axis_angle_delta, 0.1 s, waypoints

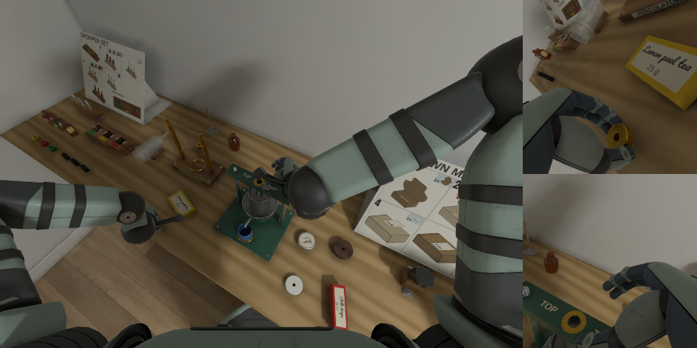R 450 -21 236, 28 53 -80, 88 -47 0, 55, tips 13 5 105, 20 73 106, 6 73 106, -9 34 55. L 408 335 29, 0 0 -100, -81 -59 0, 23, tips 13 -21 104, 20 -56 105, 5 -57 105, -8 -34 51. Base. Head 0 54. Camera 128 5 693, 59 0 -81, 0 -100 0

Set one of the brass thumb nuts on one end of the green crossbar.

right position: -0.2 -1.3 0.7; rotation: 0.00 0.01 1.00 3.7; gripper: 6.0; thumb: 0.0 -0.3 0.0; index: 0.0 0.2 0.0; middle: 0.0 0.2 0.0; ring: 0.0 0.0 0.0
left position: 0.0 -0.1 2.0; rotation: 0.94 -0.24 0.22 0.1; gripper: 0.9; thumb: 0.1 -1.0 -0.2; index: -0.1 0.6 -0.2; middle: 0.0 0.6 -0.2; ring: 0.0 0.0 0.0
base: 0.0 -0.1 0.1
head: 0.1 -0.2
